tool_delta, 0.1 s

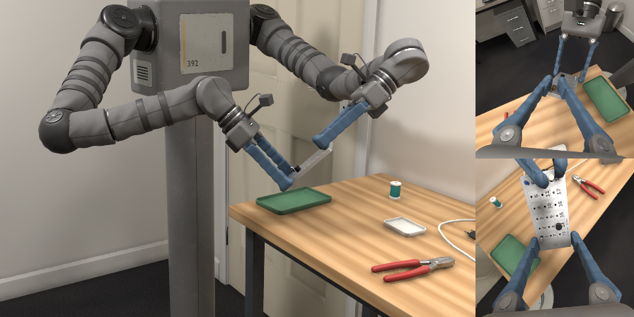R 111 400 1220, 69 71 -14, -20 0 -98, 69. L 182 310 1194, -72 66 -20, -5 24 97, 11. Camera 522, 0 28 96, 100 0 0

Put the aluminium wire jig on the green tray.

R500500499500501500490 L500500500500500500506
